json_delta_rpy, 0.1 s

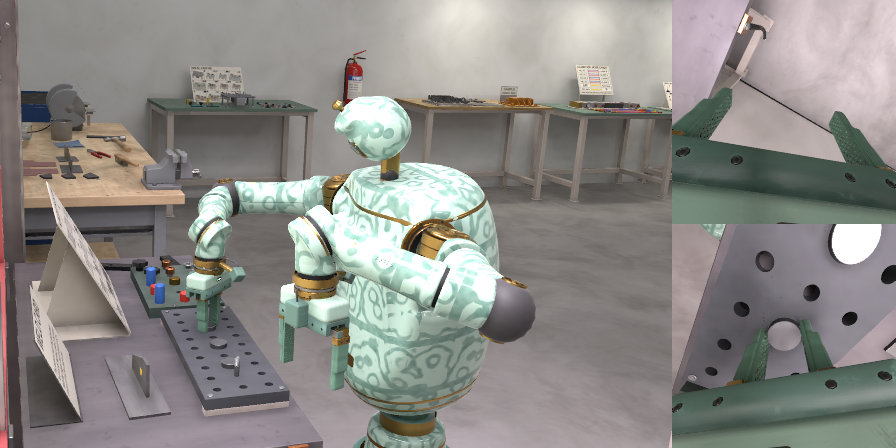R 412 -186 47, 0 1 -100, 71 70 0, 35. L 390 400 196, -1 0 -100, -34 94 0, 110. Base. Camera 819 1518 728, -37 -90 -25, -93 36 6

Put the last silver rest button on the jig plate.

{"right": {"grip": 0.44}}
